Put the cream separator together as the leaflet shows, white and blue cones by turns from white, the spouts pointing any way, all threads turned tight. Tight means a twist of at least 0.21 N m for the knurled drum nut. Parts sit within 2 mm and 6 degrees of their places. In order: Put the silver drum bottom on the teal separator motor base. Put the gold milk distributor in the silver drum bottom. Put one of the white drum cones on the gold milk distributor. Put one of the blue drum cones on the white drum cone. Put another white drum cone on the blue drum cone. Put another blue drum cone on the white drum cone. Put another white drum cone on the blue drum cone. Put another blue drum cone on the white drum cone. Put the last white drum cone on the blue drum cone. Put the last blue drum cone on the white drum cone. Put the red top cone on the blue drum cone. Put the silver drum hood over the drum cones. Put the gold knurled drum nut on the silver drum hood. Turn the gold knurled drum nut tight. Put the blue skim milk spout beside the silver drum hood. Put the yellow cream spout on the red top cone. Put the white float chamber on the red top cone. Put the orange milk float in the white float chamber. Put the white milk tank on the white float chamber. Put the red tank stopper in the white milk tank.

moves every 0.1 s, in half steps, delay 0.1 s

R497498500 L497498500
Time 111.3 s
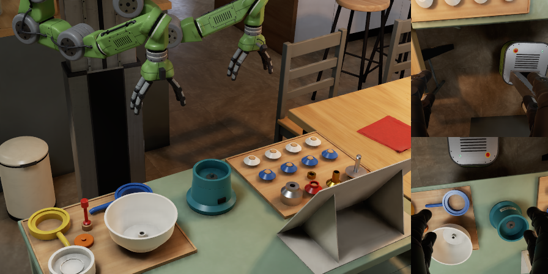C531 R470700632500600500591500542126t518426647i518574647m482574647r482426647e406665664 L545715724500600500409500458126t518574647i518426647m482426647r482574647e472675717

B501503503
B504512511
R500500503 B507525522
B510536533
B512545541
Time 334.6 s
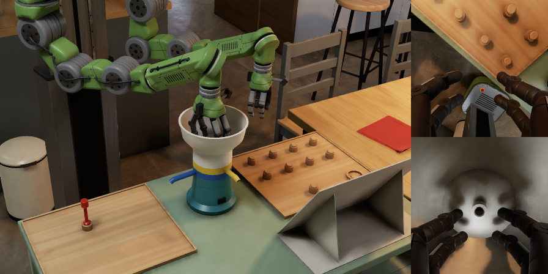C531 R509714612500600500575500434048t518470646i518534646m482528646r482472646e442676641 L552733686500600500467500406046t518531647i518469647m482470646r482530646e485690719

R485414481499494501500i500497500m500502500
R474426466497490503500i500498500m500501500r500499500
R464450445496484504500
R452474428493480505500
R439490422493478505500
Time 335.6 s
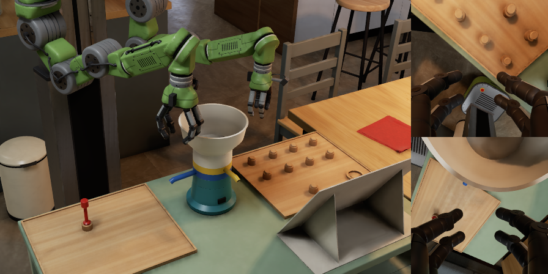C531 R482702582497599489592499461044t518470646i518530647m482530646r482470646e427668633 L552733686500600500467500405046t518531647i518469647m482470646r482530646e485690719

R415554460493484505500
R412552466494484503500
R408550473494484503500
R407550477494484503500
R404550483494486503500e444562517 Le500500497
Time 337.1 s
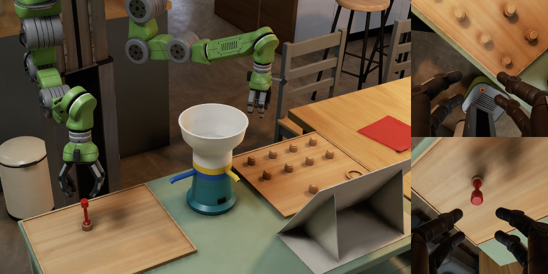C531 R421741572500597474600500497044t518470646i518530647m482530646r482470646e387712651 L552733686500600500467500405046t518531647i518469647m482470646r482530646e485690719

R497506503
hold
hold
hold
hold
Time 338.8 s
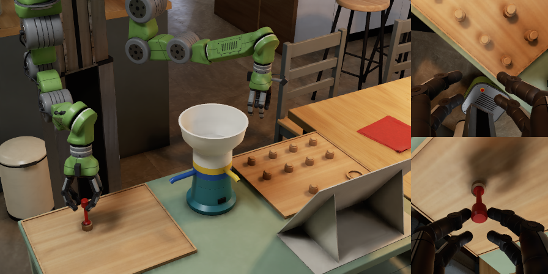C531 R420750572499597474600500497019t518482647i518518647m482516646r482484646e387715652 L552733686500600500467500405046t518531647i518469647m482470646r482530646e485690719

Rt500510496i500484493m500486494r500514494
Rt500513495i500482493m500483493r500517493
Rm500489495r500511495
Rt500514495i500482493m500492497r500508497
hold
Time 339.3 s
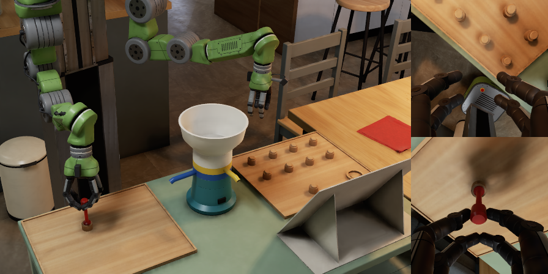C531 R420750572499597474600500497016t518484646i518516646m482506642r482494642e387715652 L552733686500600500467500406046t518531647i518469647m482470646r482530646e485690719

Rt500513495
R499494501
R499476501500498500500
R503456503
R514444502500496500500
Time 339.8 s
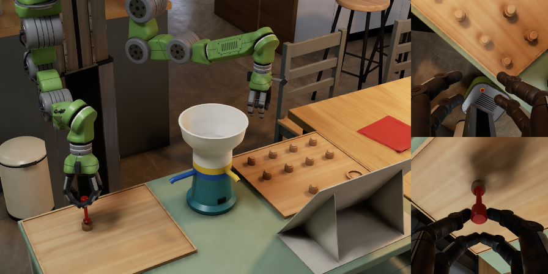C531 R421745572500597474600500498016t518484646i518516646m482506642r482494642e387713652 L552733686500600500467500406046t518531647i518469647m482470646r482530646e485690719

R530438503500492500500
R553432505500486500500
R571428508500482500500e538464467
R580424511500478500500
R580426511500478500500
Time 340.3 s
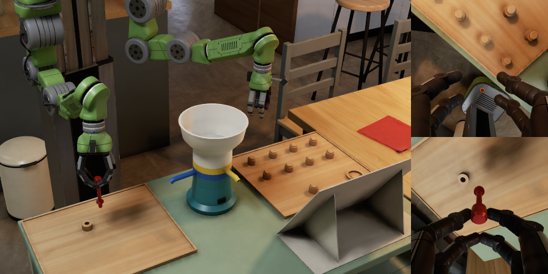C531 R436727574503597474599500512016t518484646i518516646m482506642r482494642e395703645 L552733686500600500467500405046t518531647i518469647m482470646r482530646e485690719

R580426514501480499500
R580426516501480499500
R577426519499478499500
R577426522499478499500
R577426525500478497500
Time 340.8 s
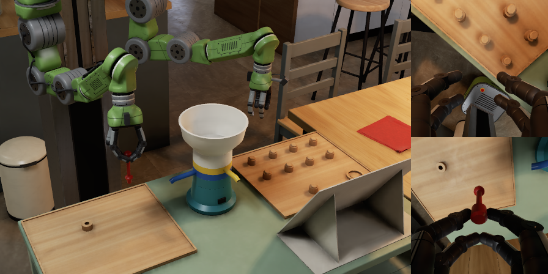C531 R459707578507597475595501531016t518484646i518516646m482506642r482494642e407687640 L552733686500600500467500406046t518531647i518469647m482470646r482530646e485690719

R576426526501478499500
R573426529500478500500
R571424532499478499500
R570422537500478497500
R567422540500478497500
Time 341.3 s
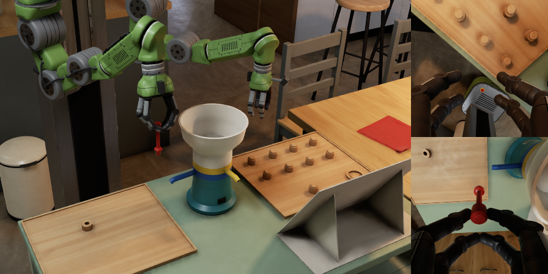C531 R480687586512597478587501550016t518484646i518516646m482506642r482494642e420669638 L552733686500600500467500406046t518531647i518469647m482470646r482530646e485690719

R565428541500478497500
R566438544500476497500
R569460552500472497500
R572488558500470497500
R569520558499470499500
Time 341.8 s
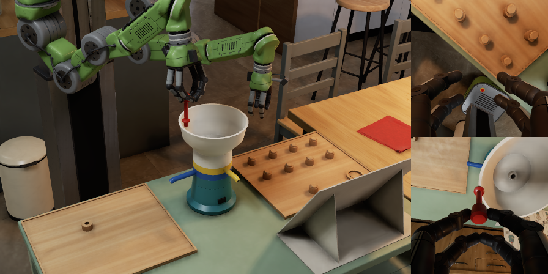C531 R500674599517597482572500569016t518484646i518516646m482506642r482494642e432656641 L552733686500600500467500406046t518531647i518469647m482470646r482530646e485690719

R562544557499472499500
R552562553500474497500e526548519
R544568546500476497500e521552516
R533562535501480499500
R519548523501488499500
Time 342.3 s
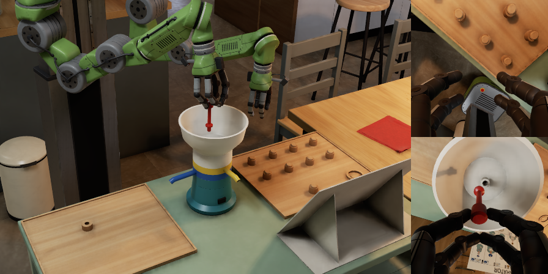C531 R514689612521597486554500584016t518484646i518516646m482506642r482494642e439667646 L552733686500600500467500405046t518531647i518469647m482470646r482530646e485691719

R506526511500494497500
hold
hold
hold
hold
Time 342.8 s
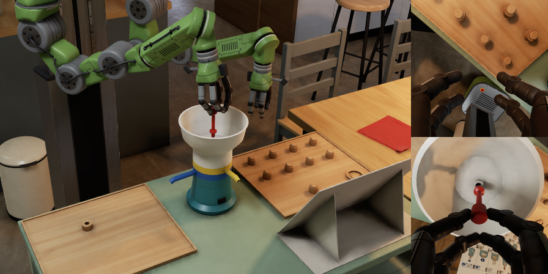C531 R516693614522597487552500586016t518484646i518516646m482506642r482494642e439671646 L552733686500600500467500405046t518531647i518469647m482470646r482530646e485691719

Rt500513495i500483494
hold
R496498499
hold
Ri500481493
hold
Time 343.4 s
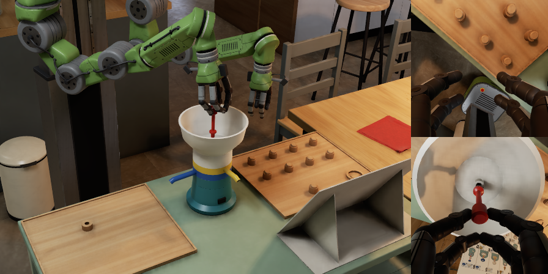C531 R516693614522597487552500585016t518484646i518516646m482506642r482494642e439671646 L552733686500600500467500406046t518531647i518469647m482470646r482530646e485691719

hold
R497504500503500500500
R496510499504500498500
R496518499
R496524502501500499500
R496524502
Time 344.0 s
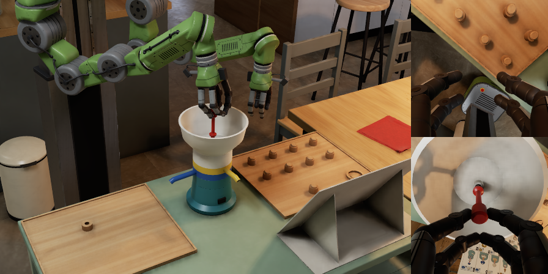C531 R516698613523597489552498585016t518484646i518516646m482506642r482494642e438674645 L552733686500600500467500406046t518531647i518469647m482470646r482530646e485691719

R497518500
R497510500
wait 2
Rt500510496i500486495m500494498r500506498
Rt500503498i500495498m500498499r500502499
Rt500499500i500501500m500501500r500499500
Rt500499500i500501500m500501500r500499500
Rt500499500i500502500m500502500r500498500
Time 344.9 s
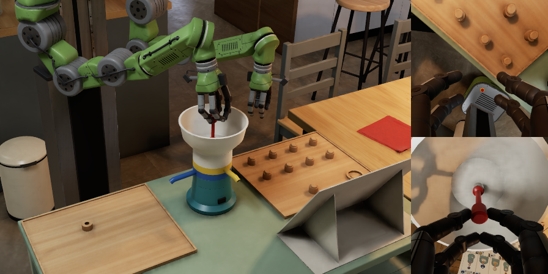C531 R516700613523597489552498585020t518482646i518518647m482508643r482492643e438676645 L552733686500600500467500406046t518531647i518469647m482470646r482530646e485691719

Rt500498500i500502500m500502500r500498500
Rt500494500i500505500m500508501r500492501
R496496502t500489501i500510500m500516503r500484503
R494478500t500492501m500516503r500484503
R491462498t500496500m500512502r500488502
R484460494499500499500t500499500m500507501r500493501
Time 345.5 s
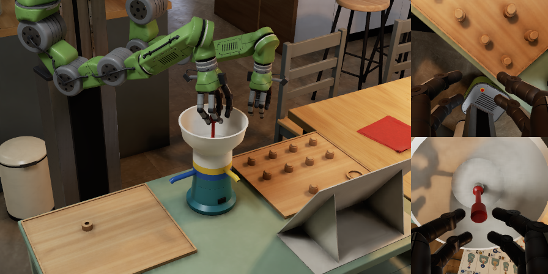C531 R515696613523597489552498585040t518472647i518528647m482523646r482477646e438673645 L552733686500600500467500406046t518531647i518469647m482470646r482530646e485691719

R475466488496500496500m500504501
R455474478494500492500
R433480466492500488500r500498500
R417486457491502486500m500501500
R412490451489502485500
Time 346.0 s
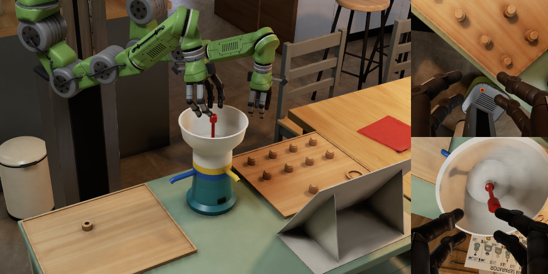C531 R505689607531594484552498586042t518471647i518529647m482528647r482472646e427678644 L552733686500600500467500405046t518531647i518469647m482470646r482530646e485691719

R413492453488500486500
R419494455490500488500
R435494465493502490500
R452496475493502493500
R474498487
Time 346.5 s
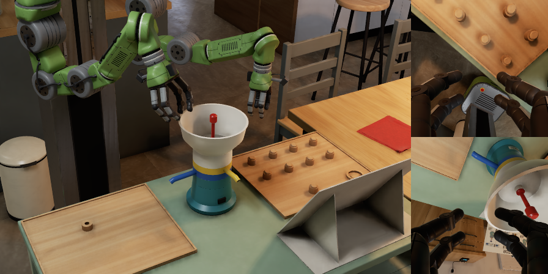C531 R485687596542587475553499585042t518471647i518529647m482529647r482471646e413687643 L552733686500600500467500405046t518531647i518469647m482470646r482530646e485691719

hold
R497500500
hold
hold
hold
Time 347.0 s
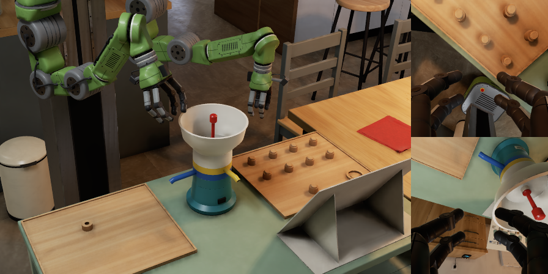C531 R483687595542587474553500585042t518471647i518529647m482529647r482471646e413687643 L552733686500600500467500406046t518531647i518469647m482470646r482530646e485691719

hold
hold
hold
hold
hold
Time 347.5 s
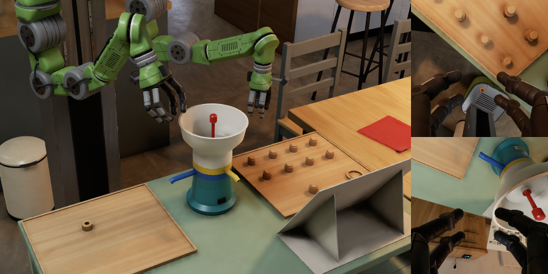C531 R483687595542587474553500585042t518471647i518529647m482529647r482471646e413687643 L552733686500600500467500406046t518531647i518469647m482470646r482530646e485691719

hold
hold
hold
hold
hold
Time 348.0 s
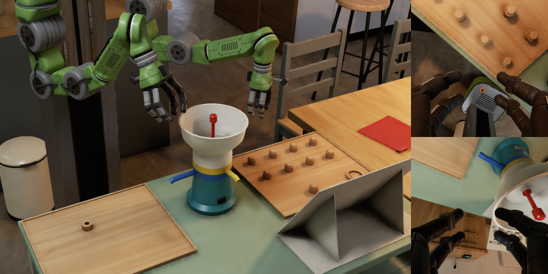C531 R483687595542587474553500585042t518471647i518529647m482529647r482471646e413687643 L552733686500600500467500406046t518531647i518469647m482470646r482530646e485691719

done
